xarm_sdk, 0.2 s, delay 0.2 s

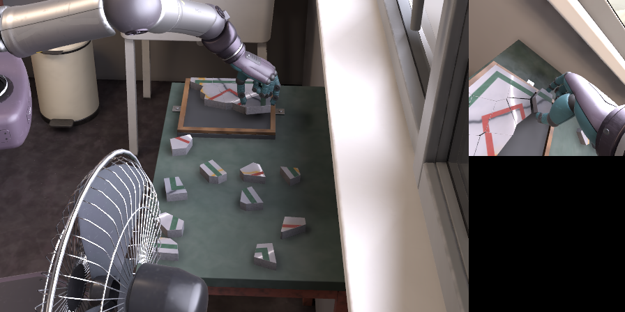R 663 86 62, 1 -1 -100, 96 -28 2, 35, tips 15 13 125, 15 80 125, 7 45 62, -10 42 56, -22 42 51. Base. Camera 235 -1382 1052, 20 77 -60, 97 -24 1
arm.set_servo_cartesian([663.3, 86.2, 62.0, 179.0, 0.3, 73.5])
arm.set_gripper_position(306)
arm.move_thumb(15.2, 12.8, 124.6)
arm.move_index(14.6, 79.5, 125.4)
arm.move_middle(6.6, 45.3, 62.4)
arm.move_ring(-10.2, 42.5, 55.8)
arm.move_little(-21.8, 41.5, 50.8)
base.move(0.0, 0.0, 0.0)

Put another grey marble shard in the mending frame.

arm.set_servo_cartesian([662.6, 87.7, 50.9, 179.4, 0.6, 73.5])
arm.set_gripper_position(173)
arm.move_thumb(16.2, 31.3, 122.2)
arm.move_index(16.6, 61.9, 123.2)
arm.move_middle(6.6, 45.3, 62.3)
arm.move_ring(-10.6, 42.0, 56.2)
arm.move_little(-21.0, 40.7, 51.4)
base.move(-0.1, 0.0, 0.0)
